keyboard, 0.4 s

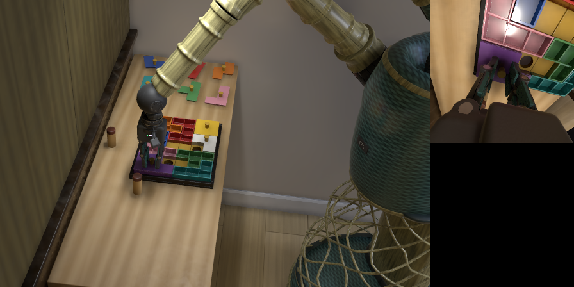R -106 1236 1343, 0 100 0, 99 0 -10, 27. Camera 1291, 5 65 76, 100 -7 0

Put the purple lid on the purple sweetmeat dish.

> r5
